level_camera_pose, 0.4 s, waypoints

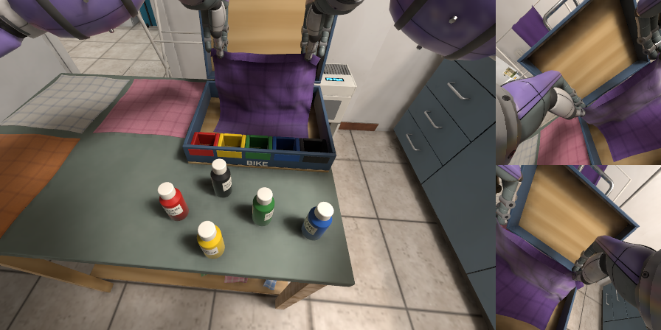R 127 202 460, 1 99 14, 3 -14 99, 0, tips 14 41 125, 22 54 125, 3 50 126, -13 47 122. L -58 202 476, 2 99 13, -14 13 -98, 0, tips 14 -38 125, 21 -51 126, 3 -55 125, -13 -47 122. Base. Head 5 52. Camera 392, 0 79 62, 100 0 0
R532551365501599514503486599000t500500500i500500500m500500500r500500500 L486550369502599513486513402000t500500500i500500500m500500500r500500500 B500500500 E500500

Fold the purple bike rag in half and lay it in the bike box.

R533558372501599511503489599000t502518493i498490496m501493497r500501500 L486558376502599512486512402000t502479492i499512495m500504498 E501500
